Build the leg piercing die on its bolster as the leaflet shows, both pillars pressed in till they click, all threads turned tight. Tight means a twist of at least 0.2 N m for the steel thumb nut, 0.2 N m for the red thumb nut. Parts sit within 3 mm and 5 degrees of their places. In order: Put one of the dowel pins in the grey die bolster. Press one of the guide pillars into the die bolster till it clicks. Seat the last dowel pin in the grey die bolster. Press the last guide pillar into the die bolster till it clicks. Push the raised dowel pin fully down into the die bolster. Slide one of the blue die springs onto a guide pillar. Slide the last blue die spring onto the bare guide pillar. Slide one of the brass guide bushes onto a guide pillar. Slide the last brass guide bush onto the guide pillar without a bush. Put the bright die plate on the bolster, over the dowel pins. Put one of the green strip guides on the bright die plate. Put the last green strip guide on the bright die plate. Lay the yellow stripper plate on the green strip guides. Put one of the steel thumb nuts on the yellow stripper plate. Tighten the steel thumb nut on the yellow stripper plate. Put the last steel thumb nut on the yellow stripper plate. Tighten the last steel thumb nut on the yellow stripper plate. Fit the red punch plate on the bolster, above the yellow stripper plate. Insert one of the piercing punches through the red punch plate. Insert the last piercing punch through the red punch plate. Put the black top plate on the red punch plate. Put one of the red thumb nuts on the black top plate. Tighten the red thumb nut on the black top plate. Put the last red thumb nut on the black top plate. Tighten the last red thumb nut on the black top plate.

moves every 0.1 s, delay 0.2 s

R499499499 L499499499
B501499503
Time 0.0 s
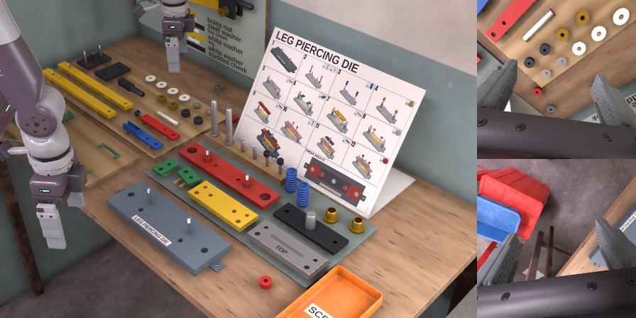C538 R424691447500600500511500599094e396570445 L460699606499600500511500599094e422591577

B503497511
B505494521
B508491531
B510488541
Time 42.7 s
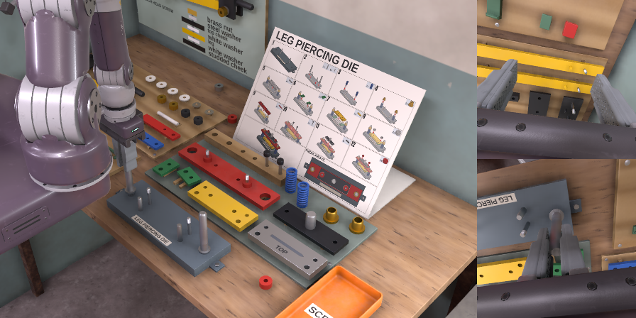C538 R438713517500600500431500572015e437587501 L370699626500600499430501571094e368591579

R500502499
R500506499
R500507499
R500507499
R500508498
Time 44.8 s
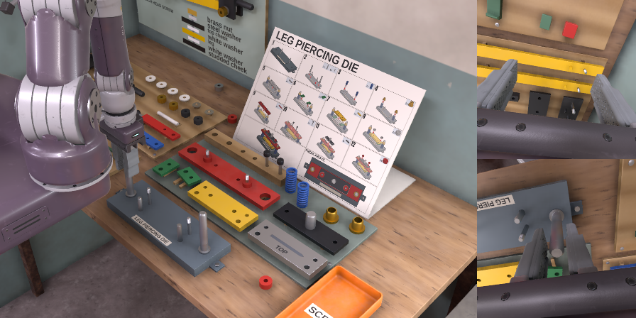C538 R438716517500600501431500572026e437590503 L370699626500600499430501571094e368591579

hold
hold
R500487498
R500474498
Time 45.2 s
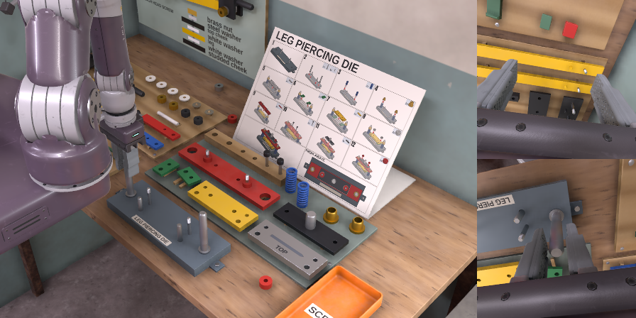C538 R438716517500600500431500572026e437590503 L370699626500600499430501571094e368591579

R502469496
R507471491
R517480480
R526492469
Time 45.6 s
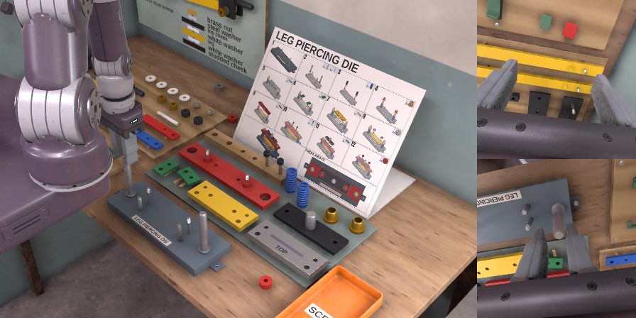C538 R439705516500600501431499572026e437582498 L370699626500600499430501571094e368591579

R531504462
R533512459e529508485 Le500501501
R532517459e535514488
R531520461
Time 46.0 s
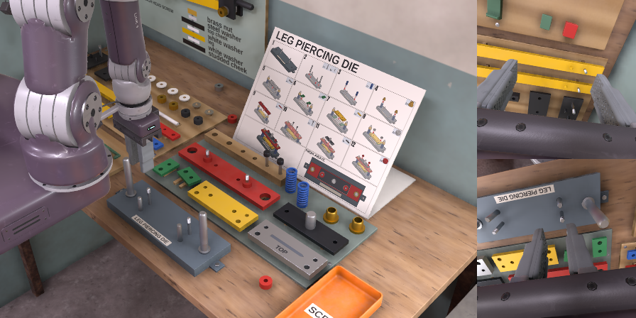C538 R451703502500600501431500572026e445577490 L370699626500600499430501571094e368591579

R530522464
R527524466
R519523474e527524488 Le500500501
R512520484
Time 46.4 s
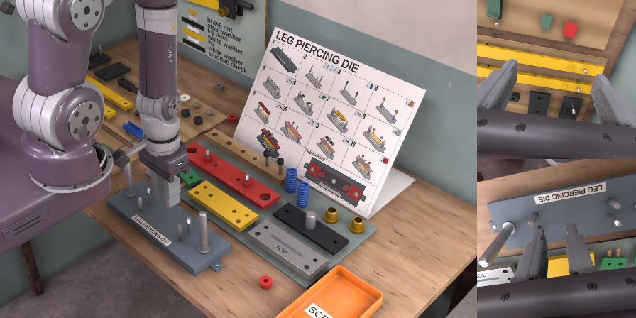C538 R464713485499600501431499572026e461585484 L370699626500600499430501571094e368591579

R505511493
R501503497
R500500499
R500500499500500500500
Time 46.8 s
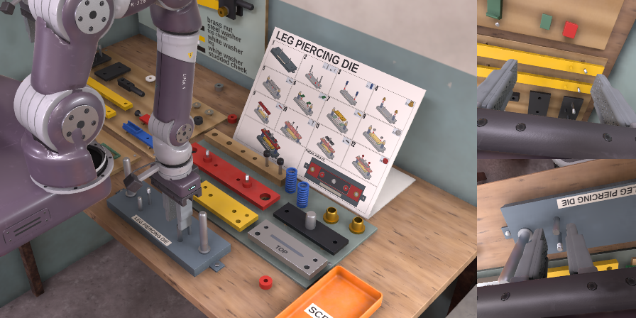C538 R469720480500600500431500572026e470593481 L370699626500600499430501571094e368591579

hold
hold
hold
hold
R500500498500500500474
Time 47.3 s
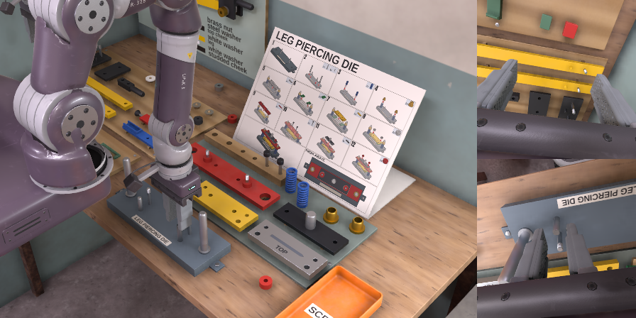C538 R469720480500600500431500572026e470593481 L370699626500600499430501571094e368591579

hold
R500499499
hold
hold
hold
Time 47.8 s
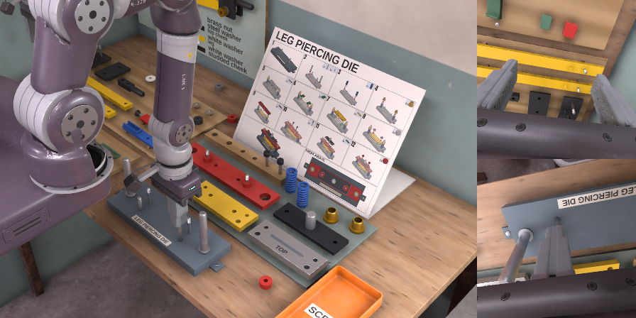C538 R469720480500600500431500572000e470593481 L370699626500600499430501571094e368591579

R500502499
R500505499
R500507499
R500507499
R500509499
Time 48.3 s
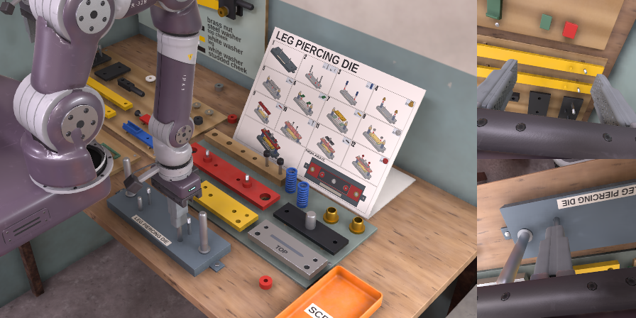C538 R469721480500600500431500572000e471595481 L370699626500600499430501571094e368591579

R500513498
R500515498
R500516498
R500514498
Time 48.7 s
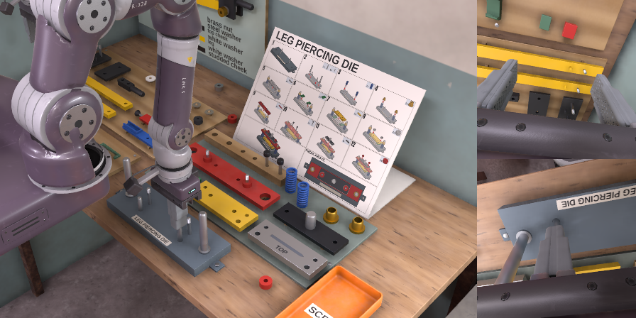C538 R469723480501600500431500572000e471596482 L370699626500600499430501571094e368591579

R501500499500500500510
R501500499500500500505
R500500499
hold
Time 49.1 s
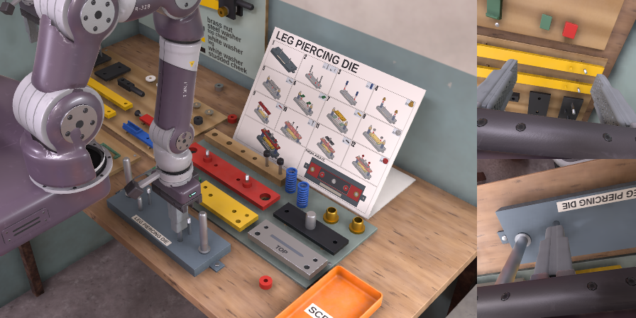C538 R469724480500600500431500572000e472598482 L370700626500600499430501571094e368591579

hold
R500494499
R500489499
R500487499
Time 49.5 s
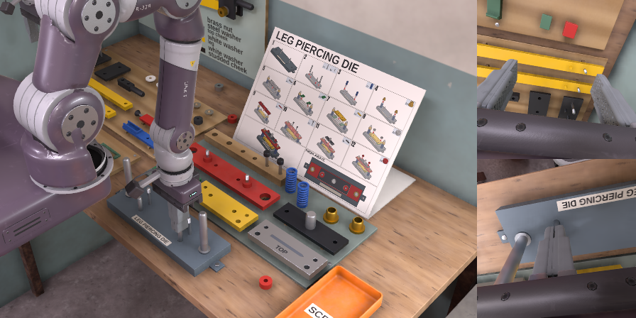C538 R469724480500600500431500572000e472598483 L370699626500600499430501571094e368591579

R500489499
R500493498
hold
hold
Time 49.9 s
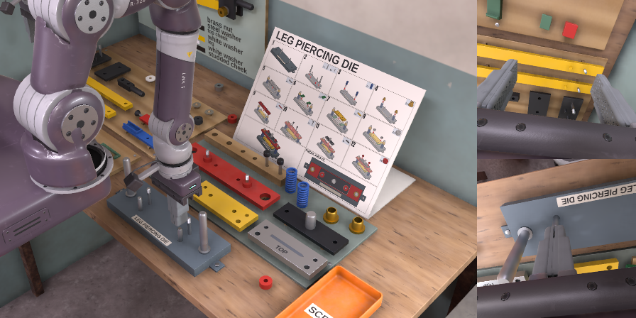C538 R469719480500600500431500572000e470593481 L370699626500600499430501571094e368591579

R500500499
hold
hold
R503489500500500500540
R508478503500500500540
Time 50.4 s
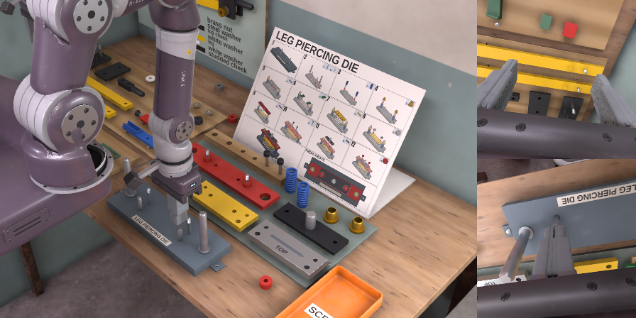C538 R469719480500600500431500572000e470592481 L370699626500600499430501571094e368591579

R519474509501500500529
R532475514e507479493 Le500500499
R543483518500500500500
R548492521
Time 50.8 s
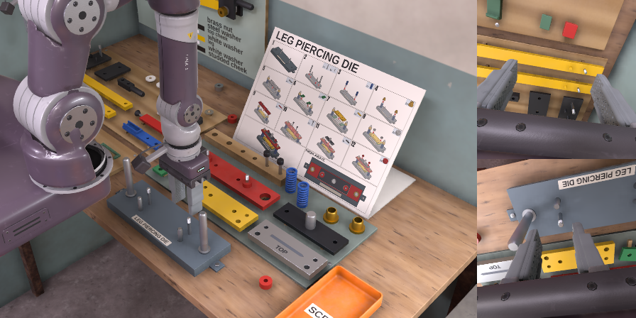C538 R475710483501600501431500572040e468585477 L370699626500600499430501571094e368591579

R549497522
R548501521
R547505521
R547507521
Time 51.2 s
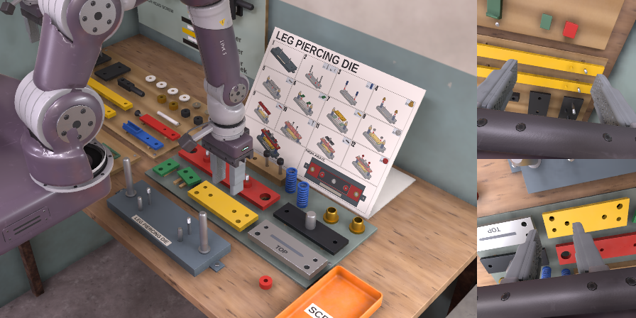C538 R496706492500600500431500572040e475583477 L370699626500600499430501571094e368591579

R548510521 L500499499
R547512521
R545515520
R541517519
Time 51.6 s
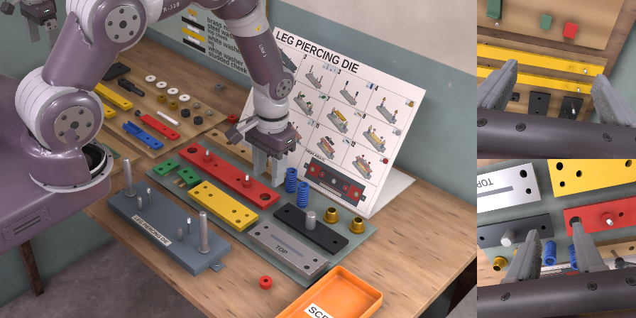C538 R517710502500600500431500572040e485593480 L370699626500600499430501571094e368591579

R531517514
R519516508
R509509503
hold
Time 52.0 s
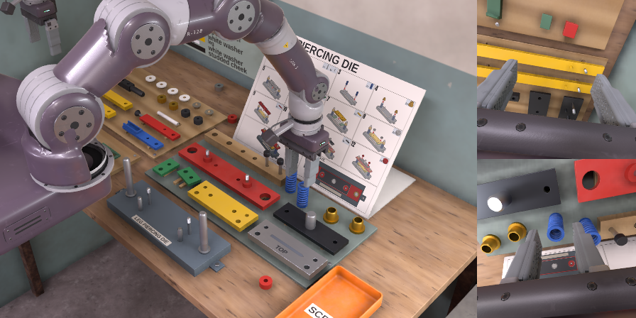C538 R533717509499600500431500572040e493608484 L370699626500600499430500571094e368591579

hold
R499500499
hold
hold
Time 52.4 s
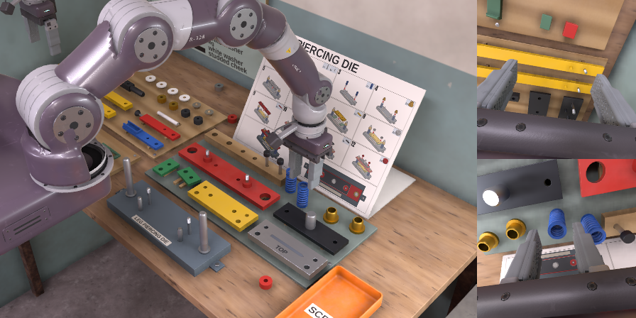C538 R534719510500600500431500572040e494611484 L370699626500600499430501571094e368591579

R500500500
hold
hold
hold
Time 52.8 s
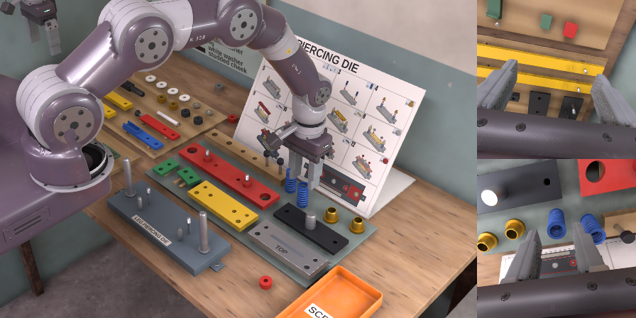C538 R535719510500600500431500572040e494611484 L370699626500600499430501571094e368591579

R499508498
R499516498
R500517499
R500512499
R499506499
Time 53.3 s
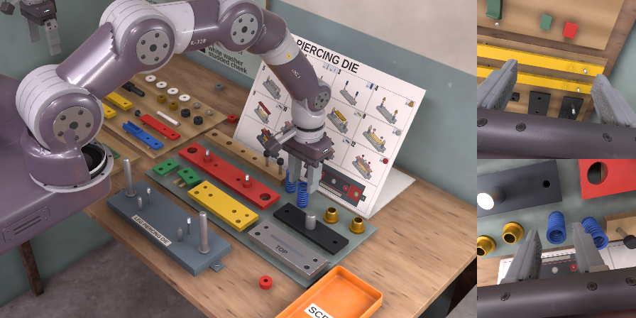C538 R534723510500600500431500572040e495614485 L370699626500600499430501571094e368591579

hold
hold
hold
R500499499500500500460
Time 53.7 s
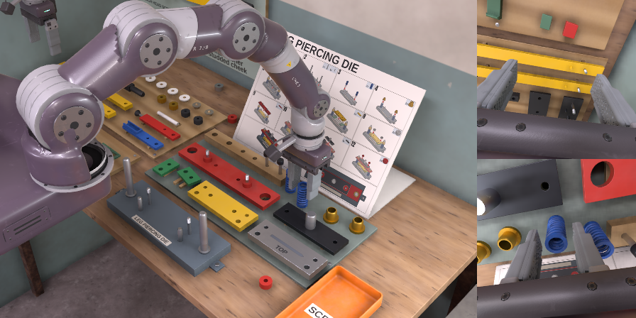C538 R534726510500600500431500572040e495617485 L370699626500600499430501571094e368591579

hold
hold
hold
hold
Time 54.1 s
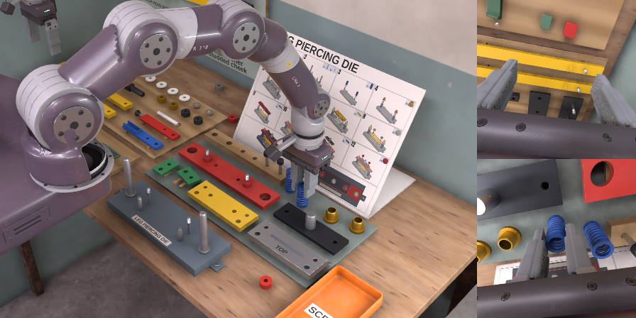C538 R534726510500600500431500572024e495617485 L370699626500600499430501571094e368591579

hold
R500488498
R499477498
R494469495
R488464491
R480464484
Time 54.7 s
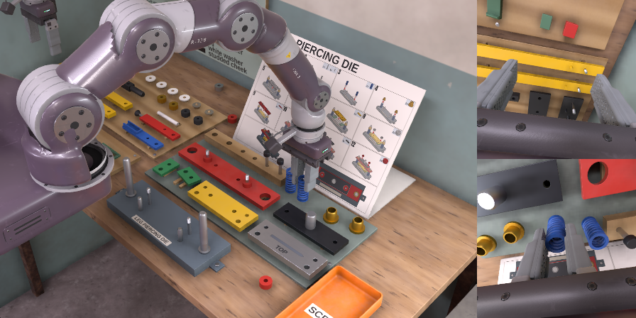C538 R534720510501600500431500572024e494613484 L370699626500600499430500571094e368591579

R472467478
R467471475
R464474473
R463476472
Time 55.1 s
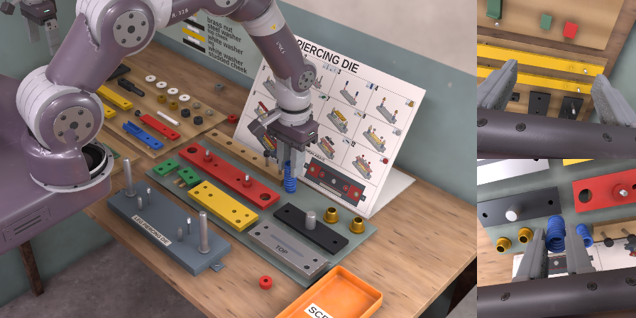C538 R524705503501600501431500572024e488595480 L370699626500600499430501571094e368591579

R463478472
R462481472
R461483471
R460486470
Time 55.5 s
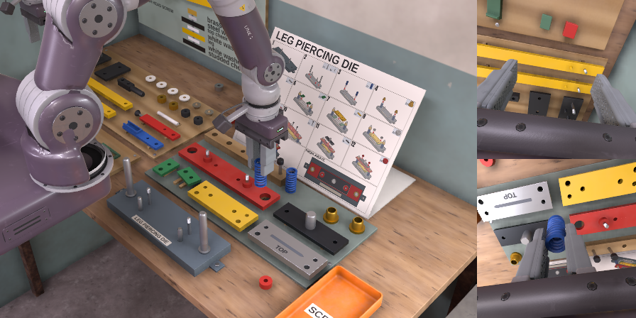C538 R508695491501600501431500572024e478580473 L370699626500600499430501571094e368591579

R460489470
R462494471
R466501474
R476509481
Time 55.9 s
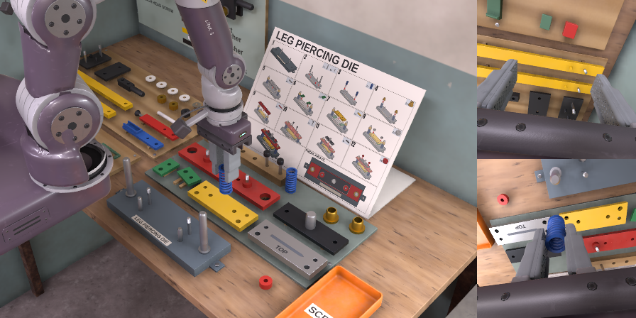C538 R491690479501600501431500572024e466570465 L370699626500600499430501571094e368591579

R487512489
R494508495
hold
hold
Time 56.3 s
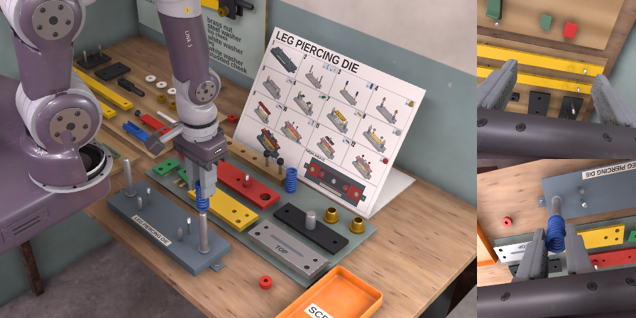C538 R482694472501600500431500572024e464570462 L370699626500600499430501571094e368591579

hold
hold
R501505499
R501511499500499501500
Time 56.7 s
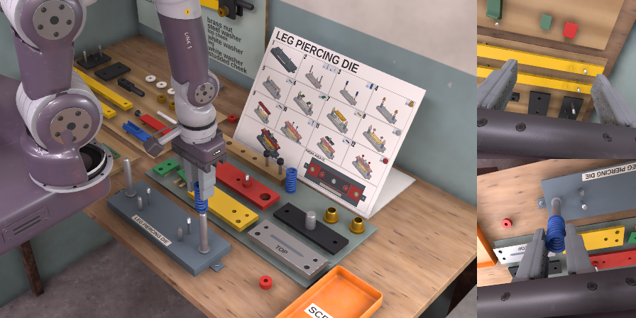C538 R481694472501600500431500572024e464570463 L370699626500600499430501571094e368591579

R501511499
R500510499
R499516498
R500524498
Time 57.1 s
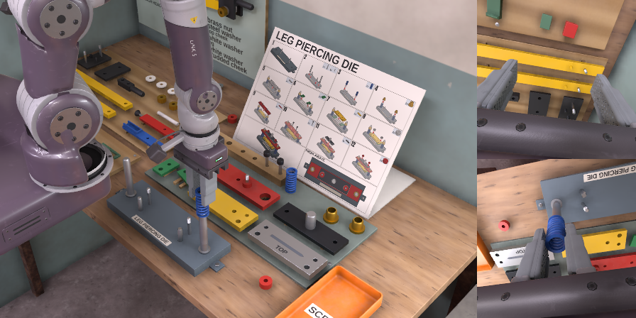C538 R482698472499600500430500572024e467573464 L370699626500600499430501571094e368591579

R500529499
R500532499e510530507 Le500500501
R500532499e506531503 Le500500502
R500528498e511528506
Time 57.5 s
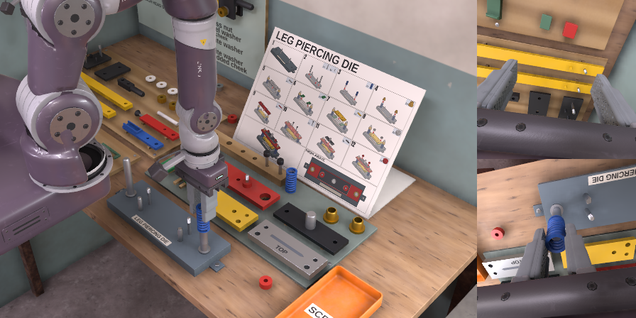C538 R482710472499600500430500572024e474582468 L370699626500600499430501571094e368591579

R500521498
R500514499
R500506499
hold
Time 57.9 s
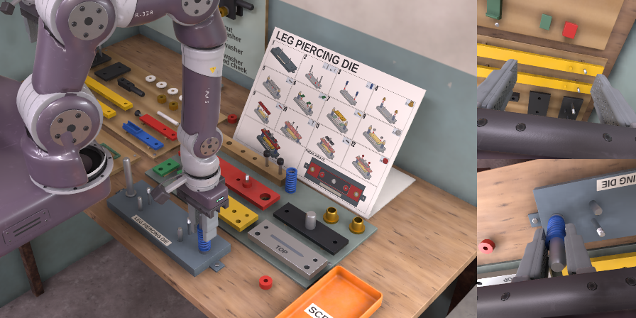C538 R482722472500600500430500572024e478594470 L370699626500600499430501571094e368591579

hold
R499501499500500500512
hold
hold
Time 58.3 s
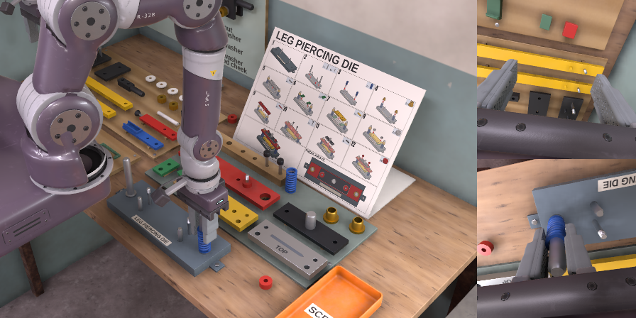C538 R482722472500600500430500572024e479596470 L370699626500600499430501571094e368591579

hold
R500499498
hold
hold
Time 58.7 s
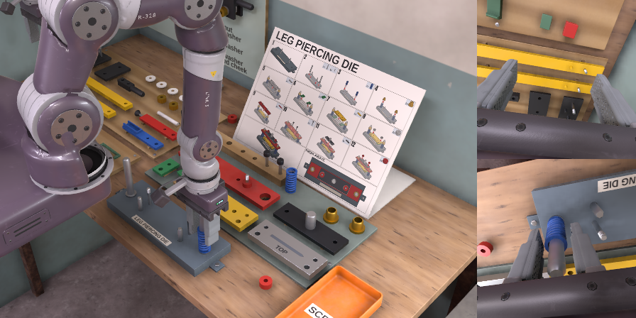C538 R482723472500600500430500572036e479596471 L370699626500600499430501571094e368591579

hold
R500489499500500500505
R501477500e496478499 Le500500499
R504468504500496500500e496470500 Le500501499
R509465509500492500500e491468500 Le500501499
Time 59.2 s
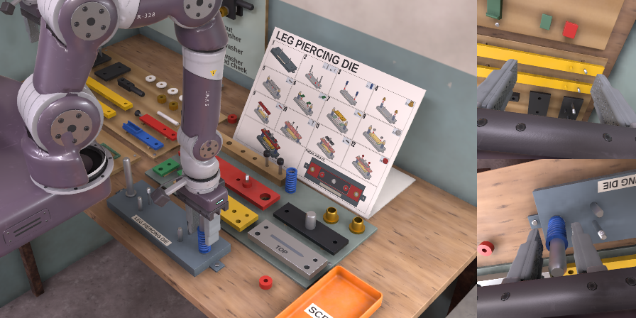C538 R482721472500600500430500572041e478594470 L370699626500600499430501571094e368591579

R519471519500489500500
R527479528500488500500
R532488534500487500500
R534495536500487500500
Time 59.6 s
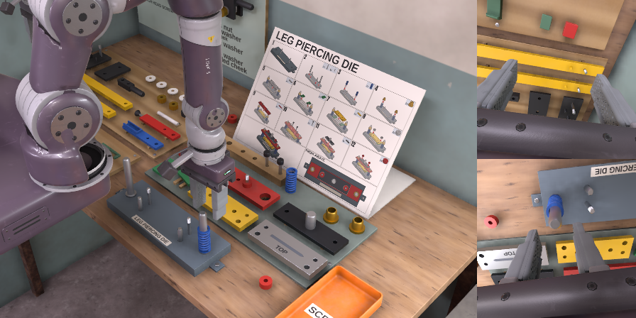C538 R486707477500600500423500564041e475582470 L370699626500600499430501571094e368591579

R534500535500487500500
R533503535501487500500
R533506535501488500500
R533509534501488500500
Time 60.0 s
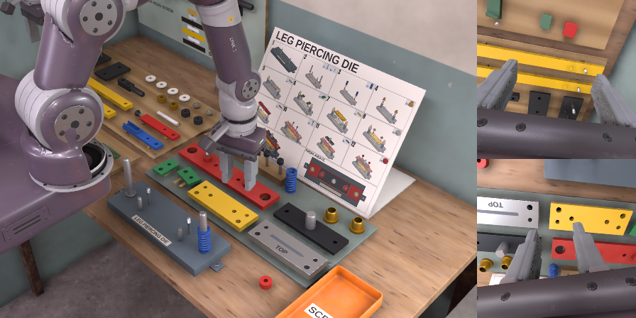C538 R501704493500600499412500548041e477584476 L370700626500600499430500571094e368591579

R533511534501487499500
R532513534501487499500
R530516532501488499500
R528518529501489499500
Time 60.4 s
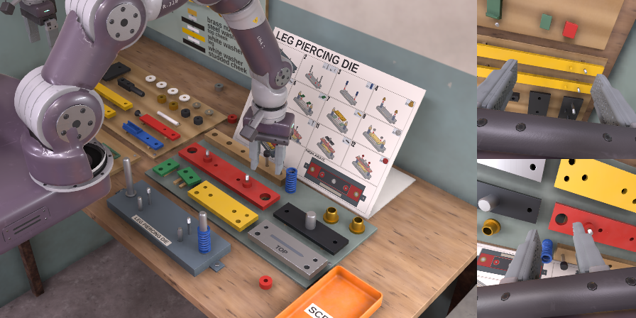C538 R516708508499600499404500530041e484594484 L370699626500600499430500571094e368591579

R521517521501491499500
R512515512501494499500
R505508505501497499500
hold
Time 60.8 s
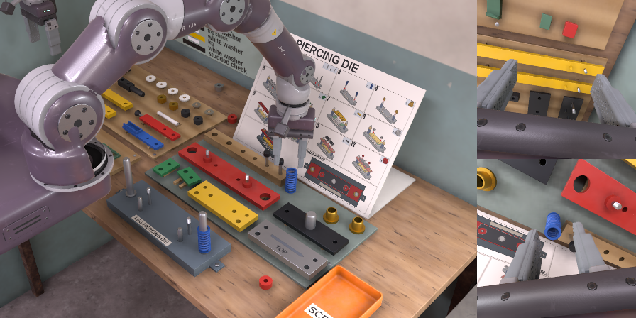C538 R528715521500600499401500513041e489609490 L370699626500600499430500571094e368591579

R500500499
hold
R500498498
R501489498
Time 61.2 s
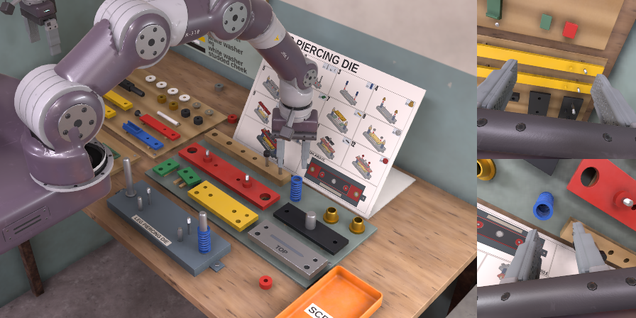C538 R529718523500600500401500511041e490612491 L370699626500600499430501571094e368591579

R501480496
R501482492
R503490488
R505507486
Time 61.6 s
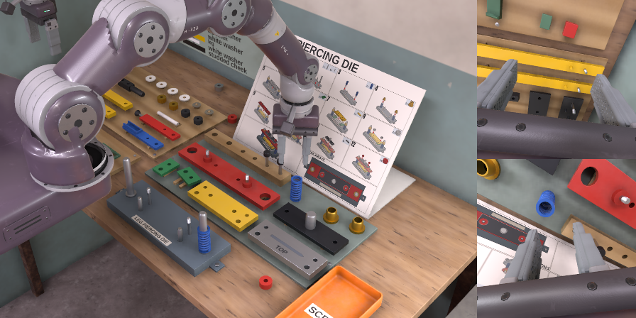C538 R529713522501600500401501511041e489608490 L370699626500600499430501571094e368591579

R504523486
R503530490
R502528493500500500500
R500521496
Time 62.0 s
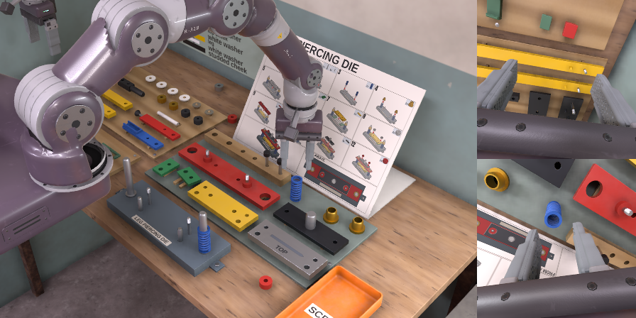C538 R531716517500600500401500511041e491609488 L370699626500600499430501571094e368591579

R499513498
R499506498
hold
hold
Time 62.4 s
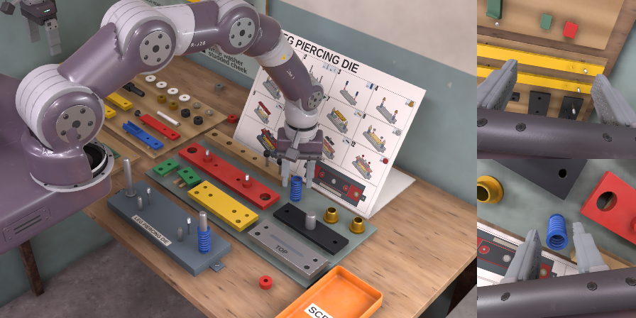C538 R531726515500600500401500511041e493617488 L370699626500600499430501571094e368591579

hold
hold
R500499499500500500460
hold
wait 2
